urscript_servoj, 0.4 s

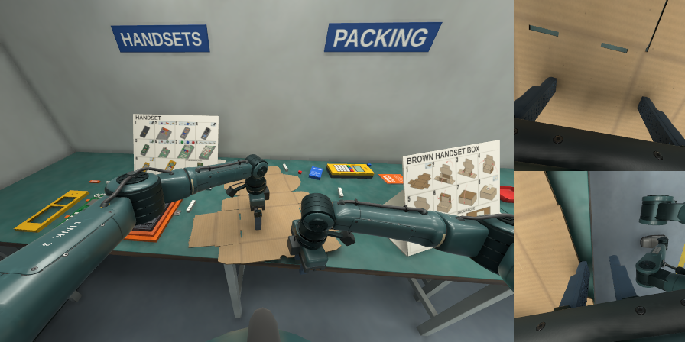R joints 69 38 -86 119 70 -89 -19, 364 -112 30, 2 0 -100, -99 -16 -2, 28. L joints 79 6 -94 57 84 -80 -29, 551 18 15, 0 -1 -100, 99 16 0, 110. Torso joints 320. Base. Camera 115 2 506, 82 2 -57, 3 -100 0
servoj([1.2084, 0.6653, -1.5042, 2.0699, 1.2272, -1.5605, -0.3377]) # right
rq_move(190) # right
servoj([1.3816, 0.0994, -1.6346, 0.9908, 1.4595, -1.3948, -0.5077]) # left
rq_move(1) # left
set_torso([0.320])
set_base([0.000, 0.000, 0.0000])

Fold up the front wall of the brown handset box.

servoj([1.2327, 0.7163, -1.5113, 2.2243, 0.8917, -1.4997, -0.2305]) # right
rq_move(185) # right
servoj([1.3621, 0.0986, -1.6509, 0.9939, 1.4438, -1.3747, -0.4981]) # left
rq_move(0) # left
set_torso([0.319])
set_base([0.000, 0.000, 0.0002])
